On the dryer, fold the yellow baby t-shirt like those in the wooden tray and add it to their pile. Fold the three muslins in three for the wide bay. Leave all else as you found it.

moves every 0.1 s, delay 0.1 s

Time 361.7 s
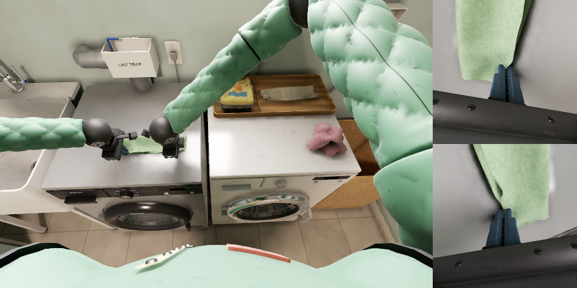C557 R463680360500597525501475597002e557545368 L411681359500597526500526403002e319563287 E500556

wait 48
R502501500501500500500 L501497500
R502498501 L501495501501500501500
R502494502501499500500 L501491502502499501500
R501489503501499500500 L501488503
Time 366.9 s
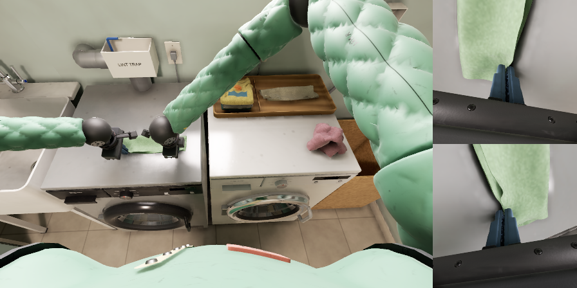C557 R463679360500596527500473596002e557544368 L411679359500596527500527404002e319562287 E500556

R501485504502500500500 L501485504501499500500
R501482505502500500500e498488499 L501482505502500500500
R501481506 L501481506502500500500
R500479506501499500500 L501480507
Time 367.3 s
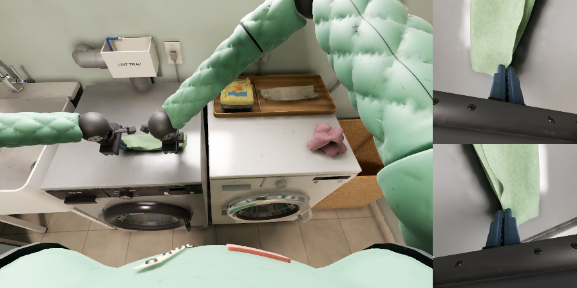C557 R463672363500596529500471596002e558538368 L411672362500596529500529404002e318560285 E500556

R500480507502499500500 L502480507501499500500
R501480507 L502480508502499500500
R504479508502500500500 L504478509e502494505
R507478509 L507477509501500500500e503491509
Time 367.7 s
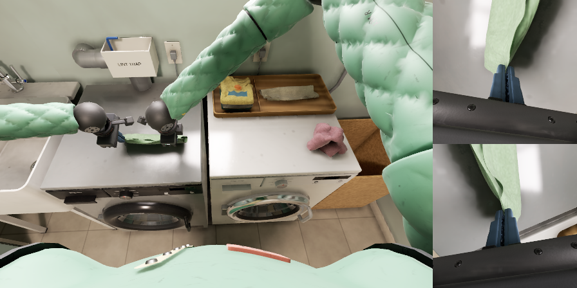C557 R463664366500595531499469595002e560532367 L411664365500595531502531405002e318558284 E500556

R511475511 L512475510501500500500
R515473513501500500500e515480497 L515473512
R519471513e518477496 L520471513501500501500
R522472513501500500500 L523472514502500500500
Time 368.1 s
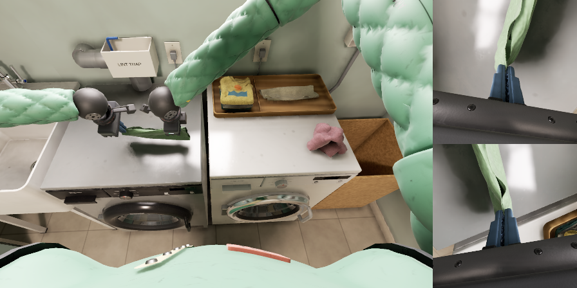C557 R469654371500595532499468595002e567522365 L417654371499595532501532405002e320555289 E500556

R525472515 L525473515502500500500
R527474515501500500500 L526474515
R527478515 L527477515501500500500
R528482515501500500500e524488494 L527481515
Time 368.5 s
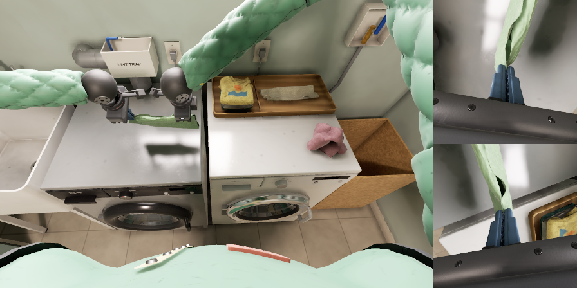C557 R479643378500594533499467594002e580514362 L427644377499594533501533406002e324552299 E500556

R528485515501500500500e523490494 L528485515501500500500
R530487514e525492494 L530487515
R533488514e533501494 L533488514
R536489515e545514494 L535488514
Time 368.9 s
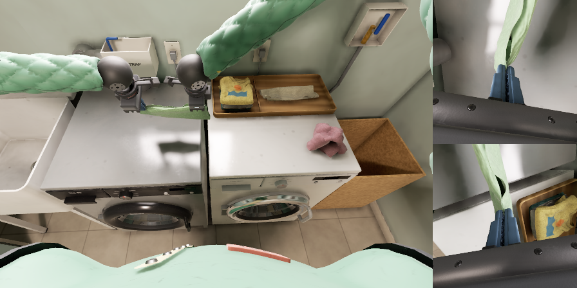C557 R489639383500594534499466594002e588510360 L437639383499594534501534406002e329551308 E500556

R538490515e545516493 L538489514
R541490515e540506490 L541489515
R541489515e544509488 L542490515500499500500
R543490515e547519487 L543491515
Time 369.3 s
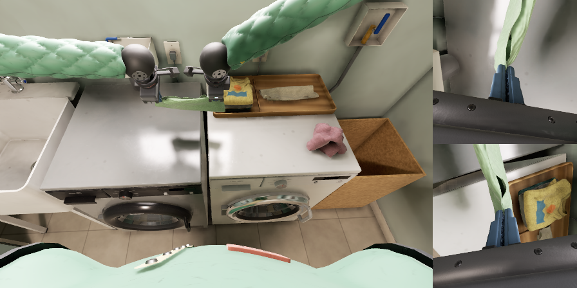C557 R507634391500594534499466594002e611513353 L455635390499594534502534406002e343549326 E500556

R544492515500499500500 L544491515
R545492516 L545491515e540498536
R545493516e540513482 L545493515e542499535
R546493516e542522481 L546493515e543501533
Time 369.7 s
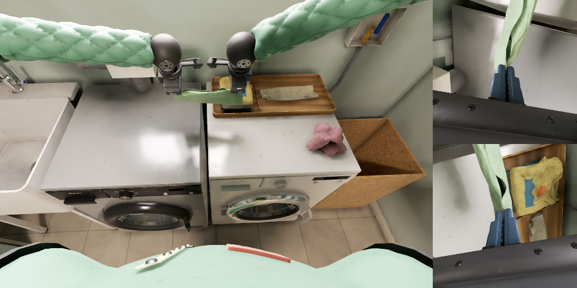C557 R525632398499594534498466594002e630517345 L473632397499594534502534406002e358547340 E500556

R546495515 L545494515e544504531
R546495516 L546494517501499500500e545503530
R544496517 L544496516e543504527
R542497517e528517483 L542497516e544505526
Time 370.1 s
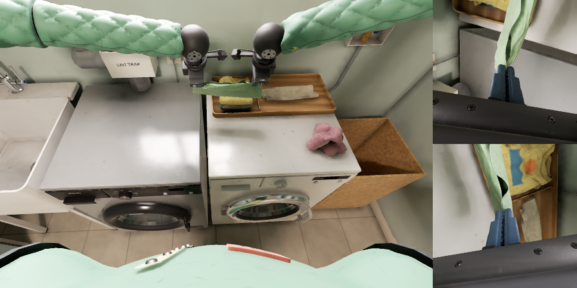C557 R543631405499594533498467594002e644520336 L491631403498594534503534406002e374547351 E500556

R541498516501499499500e530529482 L541499516e543506523
R543501516e525524483 L542500516e545509521
R544498519e519510485 L544498517e547508520
R544500518500499500500e515507487 L545501516500499500500e549509520
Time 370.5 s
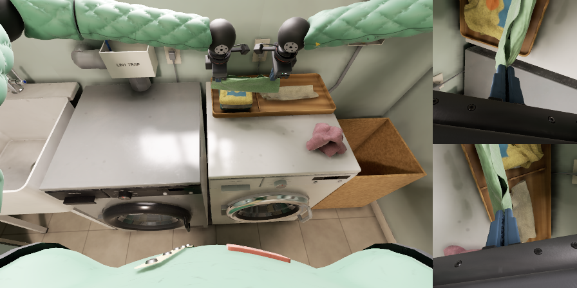C557 R561630412499594534497466594002e656527326 L509631411498594534503534406002e391548359 E500556

R546501519e515508487 L546501517e551510518
R546501519e513509488 L546501518501499499500e552511514
R547502519e511510490 L547502518e553511513
R544503518501499500500e508510493 L544503517e552512511
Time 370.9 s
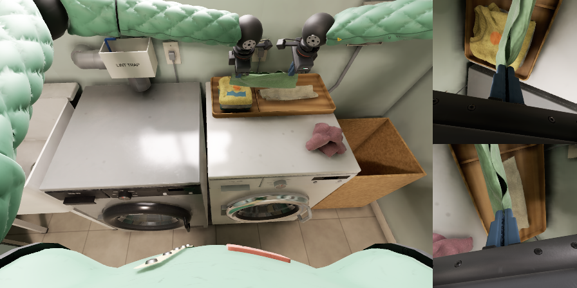C557 R580632420499594534496466594002e663529319 L529632418498594534504534406002e411550365 E500556

R543503519e506509495 L543503517501499500500e553512509
R540503518 L539504517e551514507
R536503518 L536504517e549514505
R532504518500499499500 L532504517e545515503
